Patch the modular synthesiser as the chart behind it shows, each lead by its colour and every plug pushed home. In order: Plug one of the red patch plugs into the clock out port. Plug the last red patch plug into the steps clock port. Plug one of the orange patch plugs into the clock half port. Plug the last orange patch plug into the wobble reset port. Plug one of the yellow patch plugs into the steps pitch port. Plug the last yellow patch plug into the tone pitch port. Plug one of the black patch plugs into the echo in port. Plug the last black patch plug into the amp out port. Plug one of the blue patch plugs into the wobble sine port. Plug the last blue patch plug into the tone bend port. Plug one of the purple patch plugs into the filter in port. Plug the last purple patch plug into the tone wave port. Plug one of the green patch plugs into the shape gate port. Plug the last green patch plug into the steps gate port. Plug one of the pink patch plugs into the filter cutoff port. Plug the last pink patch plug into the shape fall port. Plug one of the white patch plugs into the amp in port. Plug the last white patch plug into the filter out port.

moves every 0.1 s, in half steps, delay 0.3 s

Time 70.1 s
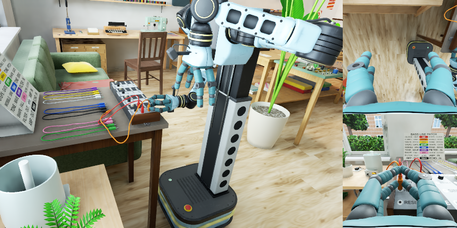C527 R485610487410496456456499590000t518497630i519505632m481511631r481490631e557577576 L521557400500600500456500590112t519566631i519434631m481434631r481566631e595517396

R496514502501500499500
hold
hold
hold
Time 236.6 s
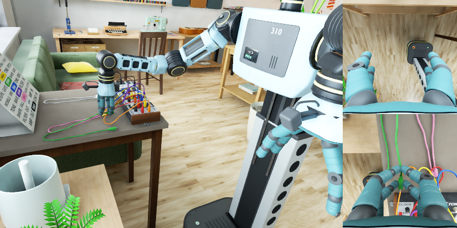C527 R439609466491599495457500590000t519496632i519509632m481513631r481491631e511564505 L558558321500600500457500590112t519566631i519434631m481434631r481566631e633517317

R518432580484510567500
R517444584488512568500
R517458587488516568500
R518468593488520568500
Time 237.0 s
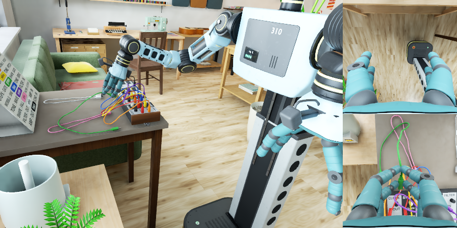C527 R441593478457589485460495592000t519496632i519508632m481513631r481491631e526566525 L558557322500600500457500590112t519566631i519434631m481434631r481566631e633517317

R519476597488524568500
R519482603487526567500i500468479
R520490608484526567500
R520496617481522567500
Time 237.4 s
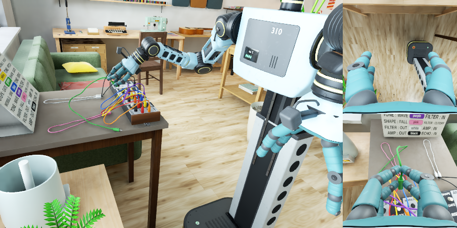C527 R442584491425565484470489595000t519496632i519508632m481513631r481491631e549569534 L558557322500600500457500590112t519566631i519434631m481434631r481566631e633517317

R519504627477512563500
R519510635475502559500
R518516639479488543500
R514520638485474527500e471372626
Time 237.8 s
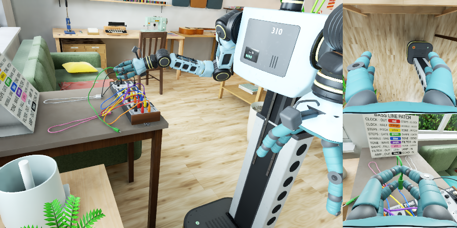C527 R444581508405531491488491599000t519497631i519507631m481513631r481491631e571574528 L558558322500600500457500590112t519566631i519434631m481434631r481566631e633517317

R509534628492462514500
R504550610497456506500
R502578583499458501500
R502598557500466500500
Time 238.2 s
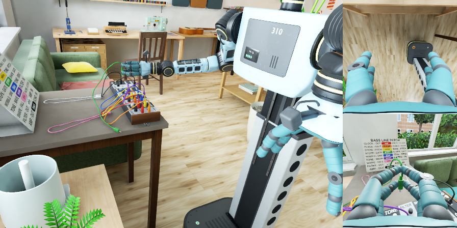C527 R447582530401503484484500599000t519497631i519507631m481513631r481491631e575561541 L558558322500600500457500590112t519566631i519434631m481434631r481566631e633517317

R503596532500478500500
R503580517
R503548506
R503524503501500499500
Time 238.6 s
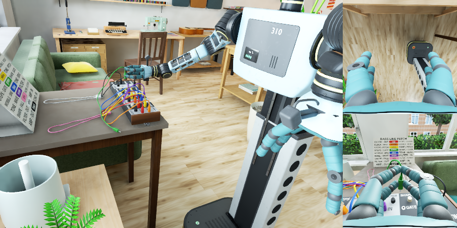C527 R447594545408500461461501592000t519497631i519507631m481513631r481491631e558549551 L558557322500600500457500590112t519566631i519434631m481434631r481566631e633517317

hold
hold
hold
R503500500
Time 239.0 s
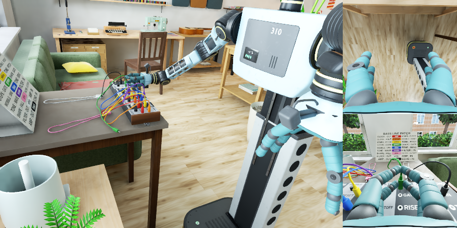C527 R448604547410499457457501590000t519497631i519507631m481513631r481491631e550555547 L558557322500600500457500590112t519566631i519434631m481434631r481566631e633517317

R503504500503500506500
R507508498505500510500
R507512498506500511500
R506512497
R504512498
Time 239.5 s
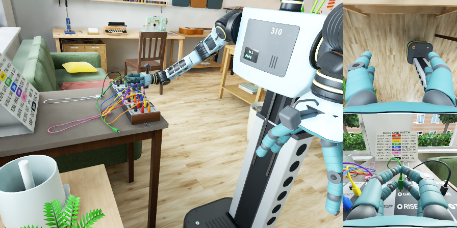C527 R448605547410500457457500590000t519497631i519508631m481513631r481491631e550555546 L558557322500600500457500590112t519566631i519434631m481434631r481566631e633517317

R501514499
R503514500
R503514500
hold
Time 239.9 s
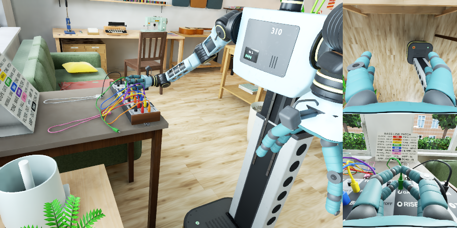C527 R448607547410497456457496590000t519497631i519508631m481513631r481491631e549558544 L558557322500600500457500590112t519566631i519434631m481434631r481566631e633517317

R501508501
R500504500500500500500
R501504501
hold
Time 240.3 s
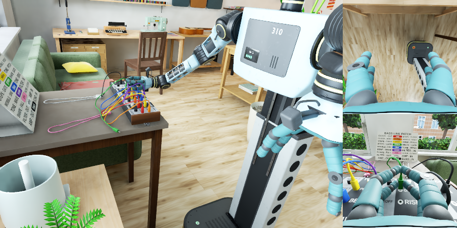C527 R449609546410496456457495590000t519497631i519508631m481513631r481491631e547560543 L558558322500600500457500590112t519566631i519434631m481434631r481566631e633517317

hold
hold
R497504500t500516490i500475485m500475487r500523487
R496504499t500513493i500480489m500480491r500518491
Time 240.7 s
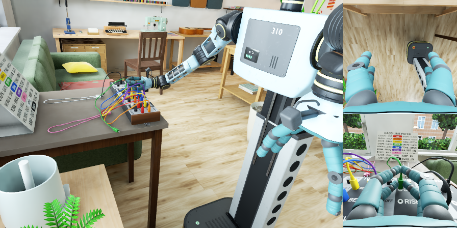C527 R448609546410496456457495590000t519497631i519508631m481512631r481491631e547560542 L558558322500600500457500590112t519566631i519434631m481434631r481566631e633517317

R496504499t500510495i500484492m500484493r500515493
Rt500508496i500487494m500487495r500512495
Rt500507497i500489495m500489496r500510496
Rt500506498i500490496m500491497r500509497
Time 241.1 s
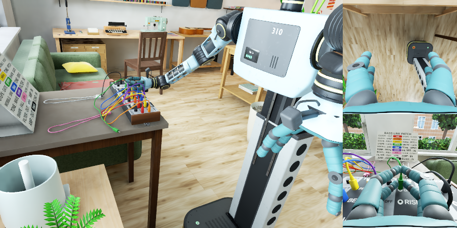C527 R448609546410496456457495590000t519497631i519508631m481513631r481491631e546560542 L558558322500600500457500590112t519566631i519434631m481434631r481566631e633517317

Rt500506498i500491497m500492497r500508497
Rt500505498i500492497r500507497
Rt500508496i500487494m500488495r500512495
Rt500520488i500470481m500470483r500529483
Rt500531476i500456461m500455464r500543463
R499504501t500536468i500452447m500451451r500548450
R499506501
